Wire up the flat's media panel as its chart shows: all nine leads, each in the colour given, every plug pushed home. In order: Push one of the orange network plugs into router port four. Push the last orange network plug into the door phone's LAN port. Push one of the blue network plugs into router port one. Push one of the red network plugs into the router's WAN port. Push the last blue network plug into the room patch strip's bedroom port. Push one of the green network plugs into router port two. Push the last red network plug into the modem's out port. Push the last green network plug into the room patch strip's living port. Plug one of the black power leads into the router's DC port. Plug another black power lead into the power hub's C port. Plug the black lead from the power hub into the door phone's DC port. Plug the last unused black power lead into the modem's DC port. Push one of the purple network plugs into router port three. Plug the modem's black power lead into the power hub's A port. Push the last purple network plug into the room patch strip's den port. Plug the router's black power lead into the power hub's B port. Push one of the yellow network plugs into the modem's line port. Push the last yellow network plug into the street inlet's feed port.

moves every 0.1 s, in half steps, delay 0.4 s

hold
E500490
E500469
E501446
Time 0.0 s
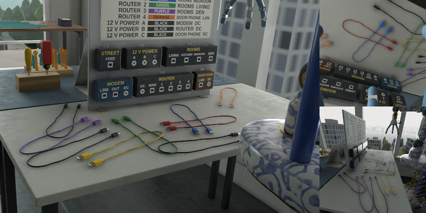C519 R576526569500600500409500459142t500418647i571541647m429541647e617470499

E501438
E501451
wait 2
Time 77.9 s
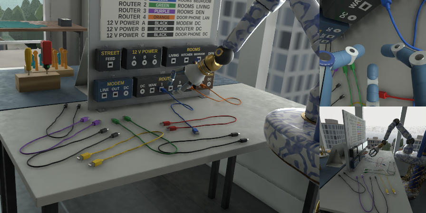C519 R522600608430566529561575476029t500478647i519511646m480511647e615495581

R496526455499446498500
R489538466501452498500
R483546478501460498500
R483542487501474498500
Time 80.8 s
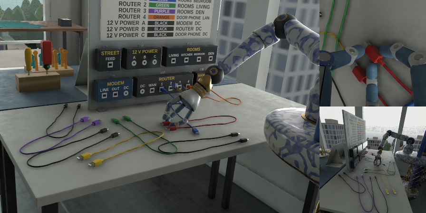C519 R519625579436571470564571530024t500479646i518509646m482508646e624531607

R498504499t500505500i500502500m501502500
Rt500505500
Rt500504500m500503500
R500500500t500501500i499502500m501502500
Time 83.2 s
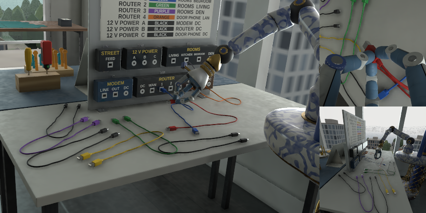C519 R525604586432570478567571522005t500495644i513505645m488504646e635516603

R482504534501552502500
R480506532503552503500e410470424
R480508532504552501500
R476508531504552501500
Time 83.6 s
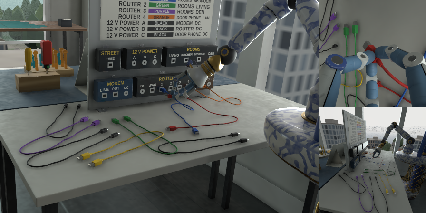C519 R522603596427568504568573495005t500495644i513505645m488505645e626502593

R476510533506554502500i475491485
R475510534506554500500
R475512536504552499500
R472512538504546499500i475491484m525492484
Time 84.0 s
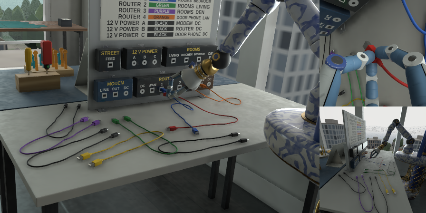C519 R518604604432566533559575471005t500495644i513505645m488505645e608496579

R473512536504538499500
R476510531502522501500
R483508524m526492483
R492506514i475492484
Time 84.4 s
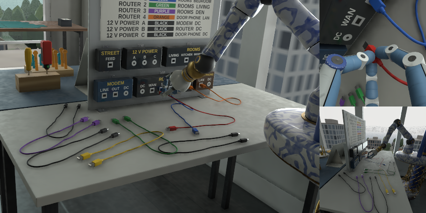C519 R512605613449563558543577453005t500495644i513505646m488505645e592499566

R497502503
hold
Ri474492483
R500500500502502501500
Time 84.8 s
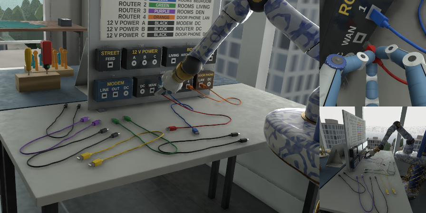C519 R508607620457562565536578449005t500495644i513505646m488505645e584505563

R494498505503502503500t500509495
R490498507505502506500
R491498510505502504500
R495500509
R495500509t500508495
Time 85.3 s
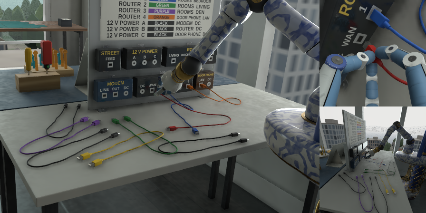C519 R508607620457562566535579449005t500495643i513506645m488505645e584506563

R495500509
R495500509
R495498511m526493483
R497498510
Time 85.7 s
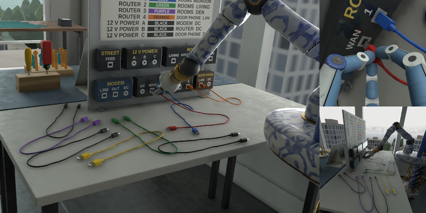C519 R506607622456559568533581451005t500495644i513506645m488505646e582508564

Rt500507496
hold
hold
R498500508t500510494i469489478m531489478
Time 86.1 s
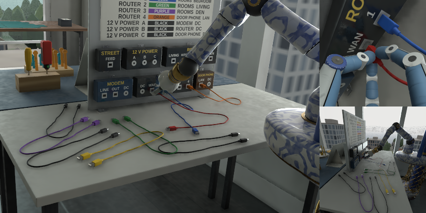C519 R504607624456559568533581451005t500496643i513506645m488505645e582509564

R495500511t500511493i468488476m532488476
R494500515e493506496
R494498515t500510494m531489477e493504496
R493498517i469489477e497506503
R492500519
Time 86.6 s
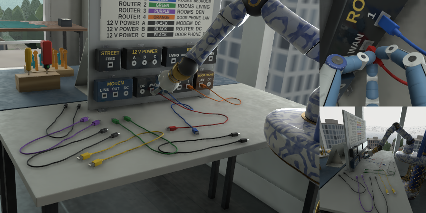C519 R504607624456559568533581451005t500496643i513506645m488506645e582509565

R492502521
Rt500508495
R496500513
hold
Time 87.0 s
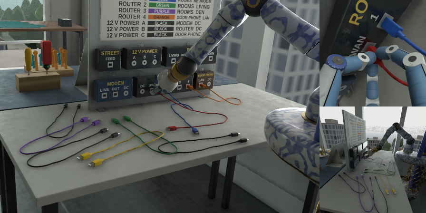C519 R503607625456559567533580451004t500497642i512506645m488506645e581509564

Rt500507496i469488477m532488477
R499500512t500505498i479491487m522491487
R503500503t500501500i494498498m506498498
R507500498t500499500i501500500m500501500
R505500497t500499499i501501500m500501500
R505500497t500498499i501501499m500501499
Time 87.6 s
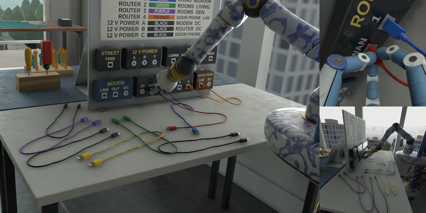C519 R503607626456559567533580451004t500497642i512507645m488507645e581510564

R506500495i502502500m500501499
R507496490t500489501i506504500m496504499
R516482473t500486503i506504501m494506500
R526468462500492500500t500487503i504502501
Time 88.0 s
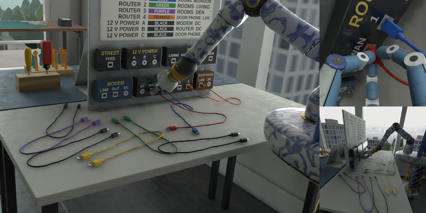C519 R503607626456559568533581451008t500496643i514507646m485507646e581509564

R531464457498470499500t500492503m498501501
R532466455496450499500m501499501
R531472457496442499500
R528478460497442497500t500499500e596474570
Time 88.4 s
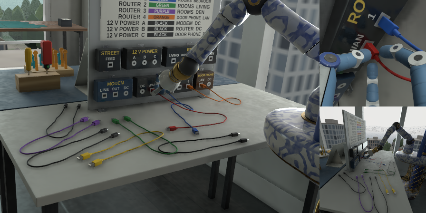C519 R506605622456559568533581451021t500486644i518511646m482510646e583507563

R525480466497442497500e605494585
R522482469496440499500e612512593
R522484469496440499500
R520488473498440499500
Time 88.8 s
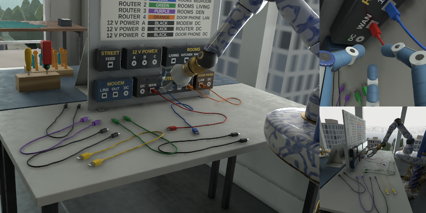C519 R512599612438560551547580463029t500478647i520511646m480512647e597495568

R520492473498440499500
R519492476498440499500
R519496476500440500500
R519500476500442500500
